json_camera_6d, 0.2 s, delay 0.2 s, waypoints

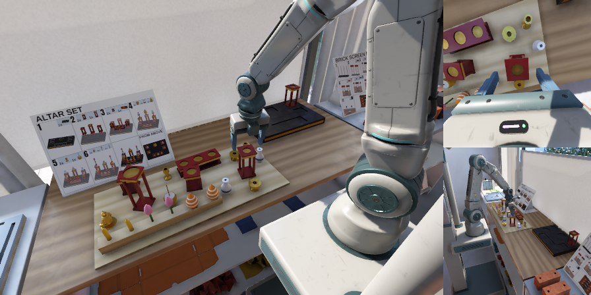R 87 -12 738, 2 70 71, 97 -19 17, 82. Base. Camera 587, -6 -80 -60
{"arm": {"position": [0.087, -0.012, 0.738], "rotation": [-0.256, -0.685, 0.683, 0.967, -0.194, 0.167], "gripper": 0.082}, "base": [0.000, 0.000, 0.000]}

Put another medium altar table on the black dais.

{"arm": {"position": [0.089, 0.001, 0.751], "rotation": [-0.260, -0.686, 0.680, 0.966, -0.197, 0.170], "gripper": 0.072}, "base": [0.000, 0.000, -0.001]}
